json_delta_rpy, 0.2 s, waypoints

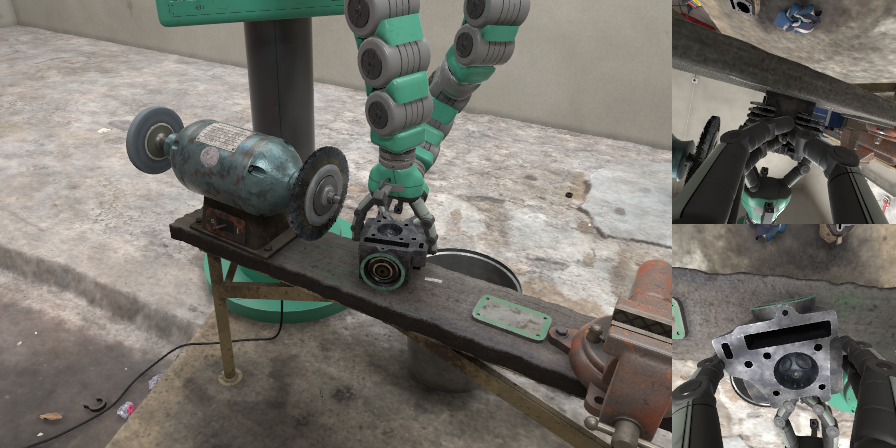R 651 48 511, 2 1 -100, -66 -75 -2, 121, tips 0 -70 146, 12 66 147, -12 70 146. L 570 89 477, 81 -53 -25, 50 84 -19, 0, tips 0 9 145, 12 2 143, -12 -8 146. Camera 1404 -303 1059, -81 26 -53, 31 95 0

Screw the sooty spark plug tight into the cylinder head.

{"right": {"position": {"x": 0.0, "y": -0.2, "z": 1.4}, "rotation": {"roll": 0.3, "pitch": -0.3, "yaw": -0.3}, "grip": 0.84, "thumb": {"thumb_x": 0.0, "thumb_y": 27.5, "thumb_z": 4.9}, "index": {"index_x": 0.0, "index_y": -22.4, "index_z": 3.2}, "middle": {"middle_x": 0.0, "middle_y": -22.6, "middle_z": 4.1}}, "left": {"position": {"x": 1.7, "y": 2.6, "z": -0.4}, "rotation": {"roll": 26.7, "pitch": -14.0, "yaw": -11.0}, "thumb": {"thumb_x": 0.0, "thumb_y": -17.7, "thumb_z": -9.5}, "index": {"index_x": 0.0, "index_y": 4.2, "index_z": -2.3}, "middle": {"middle_x": 0.0, "middle_y": 16.3, "middle_z": -7.7}}}
